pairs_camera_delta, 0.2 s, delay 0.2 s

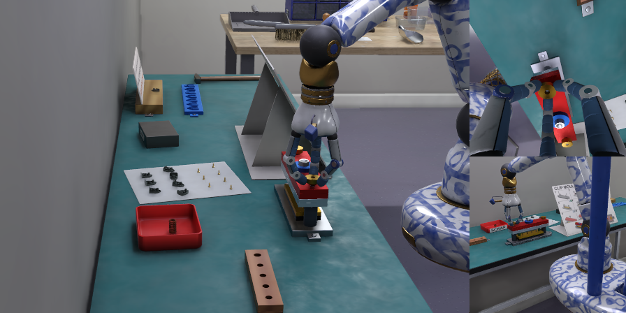R 148 39 1419, -2 94 33, -75 -24 62, 23, tips 0 -20 145, 17 9 145, -17 10 146. Base. Camera 623, 2 -94 -34

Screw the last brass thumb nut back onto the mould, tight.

position x=+0 y=-1 z=+0 rotation rx=-1.2 ry=+52.5 rz=+19.2 grip=-15 thumb thumb_x=+0 thumb_y=+10 thumb_z=-5 index index_x=-12 index_y=-7 index_z=-7 middle middle_x=+12 middle_y=-10 middle_z=-7 | base forward=+0 left=+0 turn_left=+0.0
